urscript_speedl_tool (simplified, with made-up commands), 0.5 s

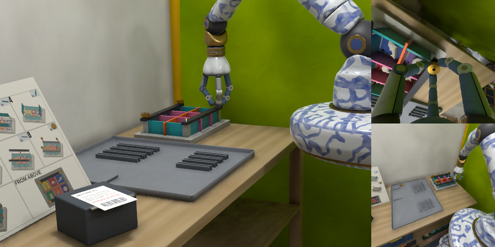R 87 404 1950, 0 100 -1, 90 0 -44, 26, tips 0 -19 146, 20 8 147, -20 11 146. Base. Camera 1286, -1 24 97, 100 4 0

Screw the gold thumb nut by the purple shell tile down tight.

speedl(in_tool([0.000, 0.001, 0.000, 0.00, 0.00, 0.00]), a=5)
rq_move(190)
set_thumb([0.000, -0.016, 0.001])
set_index([0.008, 0.008, 0.000])
set_middle([-0.004, 0.004, 0.002])
set_base([0.000, 0.000, 0.000])
